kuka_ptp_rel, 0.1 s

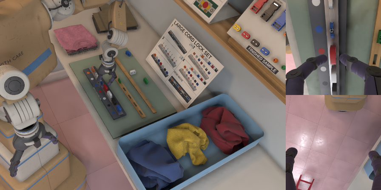R joints 121 11 -102 91 -83 29 79, 388 -130 350, 0 0 -100, 0 100 0, 126, tips 0 -74 146, 0 74 147. L joints 44 87 -87 128 -53 -25 12, 160 426 66, -1 -4 -100, 34 94 -4, 22, tips 0 19 146, 0 -19 146. Torso joints 559. Base. Camera 812 -316 1153, -33 57 -75, 77 63 14

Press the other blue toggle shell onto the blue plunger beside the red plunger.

L: PTP_REL {A1 -0.51, A2 3.26, A3 -0.22, A4 -0.95, A5 2.08, A6 2.37, A7 -3.06}
L: GRIP(21.7)
